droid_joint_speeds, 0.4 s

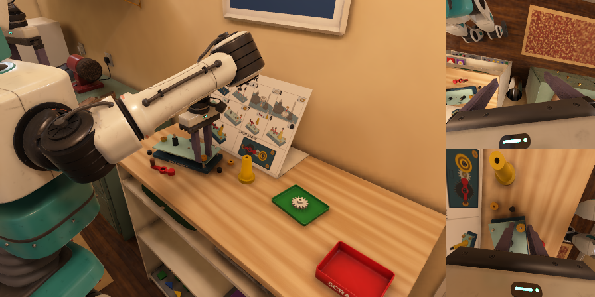R joints 110 31 -127 95 -74 64 160, 486 -182 905, 0 0 -100, -96 28 0, 36. L joints -12 118 30 110 121 -94 32, 363 369 1133, 0 0 -100, 0 100 0, 128. Torso joints 387. Base. Camera -193 -625 1454, 74 40 -54, 46 -89 -3

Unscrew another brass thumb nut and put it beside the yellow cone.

[-0.02, 0.00, 0.00, -0.01, 0.00, -0.02, -0.01, 0.72, 0.00, 0.00, 0.00, 0.00, 0.00, 0.00, 0.00, 0.00, 0.000, 0.000, 0.000, 0.000]
